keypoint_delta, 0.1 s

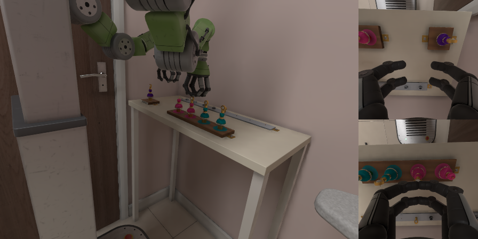R 80 161 772, -1 100 0, -65 0 76, 0, tips 18 -4 128, 18 6 128, -18 5 130, -18 -5 130. L -51 135 990, 0 100 0, -64 0 77, 45, tips 18 30 131, 18 -31 131, -18 -31 131, -18 31 131. Base. Camera 257, 2 32 95, 100 -7 0

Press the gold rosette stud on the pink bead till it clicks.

R500496500506500495495500508t500487504i500510502m500511500r500489500 L500500500497499504503499497t500500500i500500500m500500500r500500500 B500500500
